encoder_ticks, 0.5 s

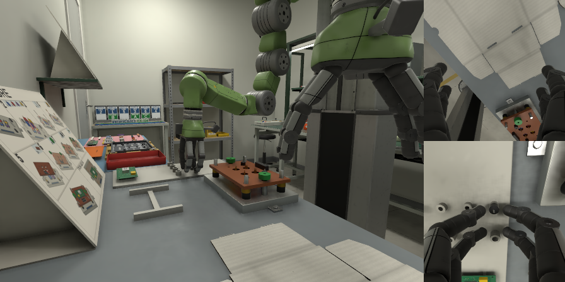R joints -15 -6 19 94 132 129 59, 447 -103 33, 7 0 -100, 1 100 0, 23, tips 18 -19 146, 18 20 146, -18 19 146, -18 -19 147. L joints 32 -24 78 62 114 155 -132, 404 398 174, 0 0 -100, 83 -56 0, 126, tips 18 74 147, 18 -74 147, -18 -74 147, -18 74 147. Torso joints 765. Base. Camera 661 585 228, -38 -91 -16, -92 39 -1
1874,1984,2265,3112,3550,3520,2717,23,18,-19,146,18,20,146,-18,19,146,-18,-19,147,2411,1773,2931,2755,3347,3810,550,126,18,74,147,18,-74,147,-18,-74,147,-18,74,147,765,0,0,2048

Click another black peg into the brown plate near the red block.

1872,1985,2262,3112,3554,3514,2723,14,18,-15,146,18,16,146,-18,15,146,-18,-14,147,2411,1773,2931,2755,3347,3810,550,126,18,74,147,18,-74,147,-18,-74,147,-18,74,147,765,0,0,2048
